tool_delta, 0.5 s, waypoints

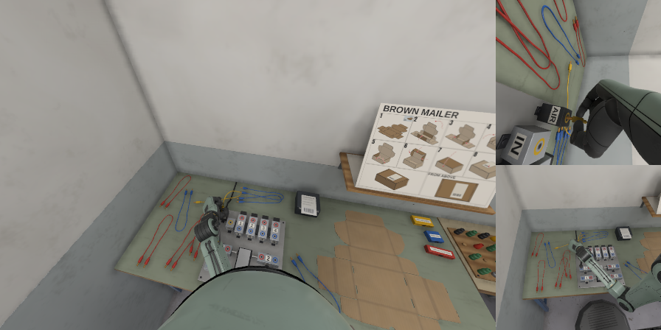R -123 797 471, 54 66 52, -72 4 70, 0, tips 21 41 128, 25 66 131, 8 54 76, -13 51 68. Base. Head 7 46. Camera 893, 0 72 70, 100 0 0

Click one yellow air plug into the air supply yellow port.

R498501499500500500501t502507497i501493496m500500499r500500500 B500500500
